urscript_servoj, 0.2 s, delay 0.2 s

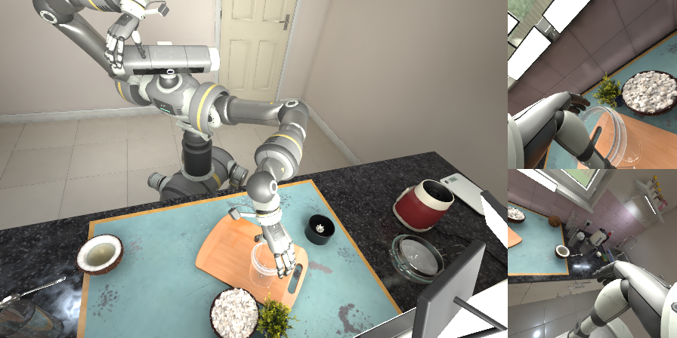R joints 170 18 -65 106 -63 113 -83, 365 16 433, 0 0 -100, 100 0 0, 81, tips 13 -10 103, 18 89 104, 3 90 105, -11 90 102, -24 88 86. L joints 20 112 -2 91 77 -67 69, 581 608 152, 0 0 -100, -50 -87 0, 81, tips 13 17 100, 18 -95 101, 3 -96 102, -11 -96 99, -24 -92 83. Torso joints 164. Camera 897 622 754, -69 -22 -70, -42 90 14
servoj([2.9584, 0.3228, -1.1317, 1.8513, -1.1082, 1.9776, -1.4507]) # right
rq_move(0) # right
set_thumb([0.013, -0.010, 0.103]) # right
set_index([0.018, 0.089, 0.104]) # right
set_middle([0.003, 0.090, 0.105]) # right
set_ring([-0.011, 0.090, 0.102]) # right
set_little([-0.024, 0.088, 0.086]) # right
servoj([0.3497, 1.9513, -0.0314, 1.5878, 1.3481, -1.1687, 1.2117]) # left
rq_move(0) # left
set_thumb([0.013, 0.017, 0.100]) # left
set_index([0.018, -0.095, 0.101]) # left
set_middle([0.003, -0.096, 0.102]) # left
set_ring([-0.011, -0.096, 0.099]) # left
set_little([-0.024, -0.092, 0.083]) # left
set_torso([0.164])

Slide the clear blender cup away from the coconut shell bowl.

rq_move(25) # left
set_thumb([0.013, 0.007, 0.104]) # left
set_index([0.018, -0.080, 0.106]) # left
set_middle([0.003, -0.082, 0.105]) # left
set_ring([-0.011, -0.083, 0.102]) # left
set_little([-0.024, -0.080, 0.089]) # left
